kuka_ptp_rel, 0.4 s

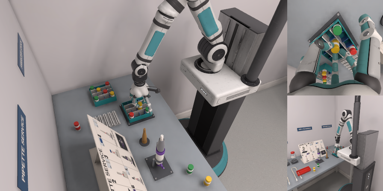R joints 7 23 132 0 25 -5, 440 -44 89, 0 0 -100, 100 -3 0, 20, tips 0 -17 146, 90 -29 145, 11 15 146, -11 15 146, -98 -32 141. Torso joints 712. Base. Camera 730 696 947, -27 -65 -71, -92 39 0

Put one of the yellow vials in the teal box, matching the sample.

PTP_REL {A1 0.00, A2 3.59, A3 -0.43, A4 0.05, A5 -3.18, A6 -0.05}
GRIP(5.3)
